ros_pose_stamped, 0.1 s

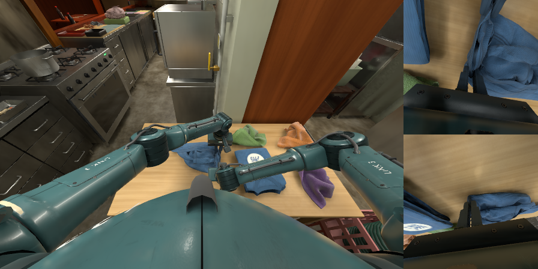R 388 -80 836, 52 0 -85, 0 100 0, 4. L 503 -83 835, 0 0 -100, 0 100 0, 11. Base. Head 0 49. Camera 107 0 1416, 66 0 -75, 0 -100 0
right_pose: {position: {x: 0.3879, y: -0.0805, z: 0.8359}, orientation: {x: 0.000, y: 0.963, z: 0.000, w: 0.271}}
right_gripper: {position: 0.0042}
left_pose: {position: {x: 0.5032, y: -0.0828, z: 0.8354}, orientation: {x: 0.000, y: 1.000, z: 0.001, w: 0.002}}
left_gripper: {position: 0.0108}
base: {forward: 0.0000, left: 0.0000, turn_left: 0.000}
head: {pan: 0.001, tilt: 0.851}

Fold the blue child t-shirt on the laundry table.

right_pose: {position: {x: 0.3889, y: -0.0825, z: 0.8379}, orientation: {x: 0.001, y: 0.963, z: 0.000, w: 0.271}}
right_gripper: {position: 0.0252}
left_pose: {position: {x: 0.5032, y: -0.0838, z: 0.8364}, orientation: {x: 0.001, y: 1.000, z: 0.001, w: 0.002}}
left_gripper: {position: 0.0470}
head: {pan: 0.002, tilt: 0.851}
